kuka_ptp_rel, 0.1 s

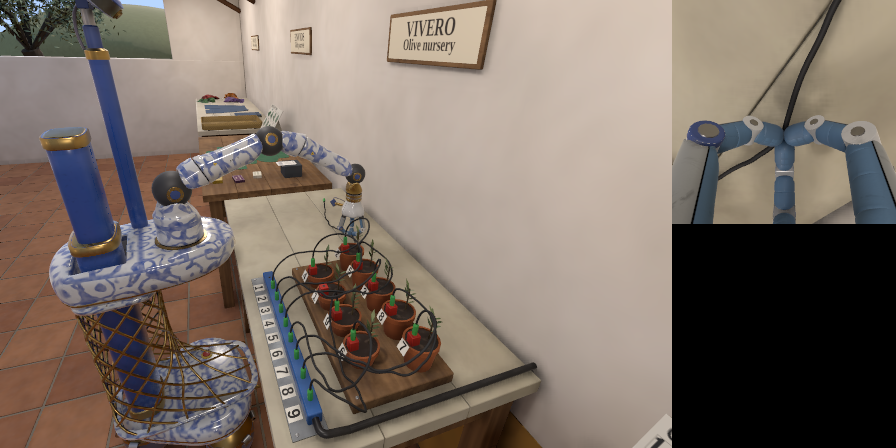R joints -5 64 -23 59 23 62 -18, 664 -68 26, -1 0 -100, 100 0 -1, 2, tips 0 -9 133, 8 5 133, -7 5 133. Torso joints 524. Base. Camera 43 -1114 680, 42 79 -45, 89 -45 3

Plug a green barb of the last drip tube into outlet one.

PTP_REL {A1 -1.16, A2 0.57, A3 0.24, A4 -0.02, A5 0.04, A6 -0.58, A7 1.25}
GRIP(0.0)
